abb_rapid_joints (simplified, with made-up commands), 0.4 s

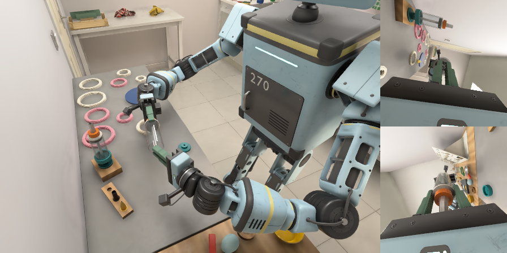R joints 42 44 -39 96 -44 43 10, 492 -124 209, 26 96 0, 0 0 -100, 48. L joints 49 25 -44 88 -62 39 20, 526 -2 210, 24 -97 0, 0 0 100, 8. Torso joints 511. Base. Camera 667 440 699, -38 -66 -65, -86 50 0
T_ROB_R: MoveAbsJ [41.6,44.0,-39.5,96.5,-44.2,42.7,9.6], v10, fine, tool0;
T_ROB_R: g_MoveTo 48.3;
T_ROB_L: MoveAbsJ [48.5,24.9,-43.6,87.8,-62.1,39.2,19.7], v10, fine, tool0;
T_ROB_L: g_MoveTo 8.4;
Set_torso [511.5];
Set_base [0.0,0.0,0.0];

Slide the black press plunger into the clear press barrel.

T_ROB_R: MoveAbsJ [41.7,43.9,-39.6,96.5,-44.3,42.7,9.6], v10, fine, tool0;
T_ROB_R: g_MoveTo 42.2;
T_ROB_L: MoveAbsJ [48.7,24.9,-43.8,87.8,-62.5,39.4,19.9], v10, fine, tool0;
T_ROB_L: g_MoveTo 51.0;
